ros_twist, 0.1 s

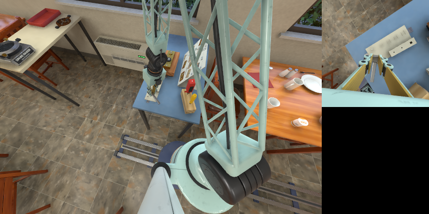R 499 312 86, 1 14 -99, 63 -77 -11, 21. Base. Camera 41 214 792, 43 3 -90, 6 -100 0

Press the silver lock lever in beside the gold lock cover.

twist: {linear: {x: 0.067, y: -0.020, z: 0.016}, angular: {x: -0.01, y: 0.01, z: 0.12}}
gripper: {position: 0.009}
cmd_vel: {linear: {x: 0.000, y: 0.000}, angular: {z: 0.00}}
